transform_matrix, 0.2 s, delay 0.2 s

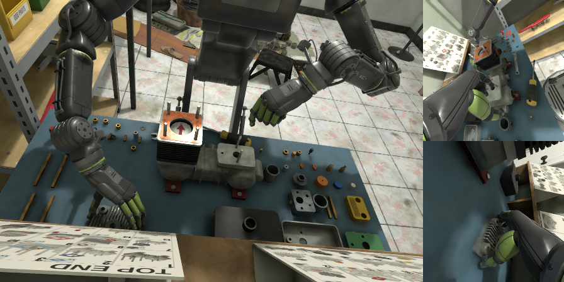R 604 -273 17, 51 -6 -86, 11 99 0, 96, tips 15 -10 123, 20 108 122, 4 105 126, -13 104 121, -28 101 103. L 370 73 182, 0 0 -100, -31 95 0, 39, tips 15 -10 124, 15 -84 125, 7 -43 74, -10 -40 66, -21 -39 60. Base. Camera 891 -154 662, -66 13 -74, -1 98 18
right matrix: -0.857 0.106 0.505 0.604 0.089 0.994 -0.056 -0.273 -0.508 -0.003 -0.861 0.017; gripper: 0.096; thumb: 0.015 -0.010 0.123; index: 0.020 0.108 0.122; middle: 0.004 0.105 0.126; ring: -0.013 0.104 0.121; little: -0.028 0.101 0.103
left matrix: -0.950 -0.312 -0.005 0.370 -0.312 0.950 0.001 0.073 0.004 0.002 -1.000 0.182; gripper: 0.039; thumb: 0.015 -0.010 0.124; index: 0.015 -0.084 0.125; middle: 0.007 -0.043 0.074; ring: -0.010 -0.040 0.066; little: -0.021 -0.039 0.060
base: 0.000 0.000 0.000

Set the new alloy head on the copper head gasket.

right matrix: -0.858 0.116 0.501 0.591 0.099 0.993 -0.060 -0.272 -0.504 -0.001 -0.864 0.016; gripper: 0.086; thumb: 0.016 0.021 0.125; index: 0.021 0.092 0.126; middle: 0.004 0.090 0.126; ring: -0.012 0.096 0.123; little: -0.028 0.102 0.104
left matrix: -0.950 -0.312 -0.005 0.371 -0.312 0.950 0.000 0.073 0.005 0.001 -1.000 0.182; thumb: 0.015 -0.009 0.125; ring: -0.010 -0.040 0.065
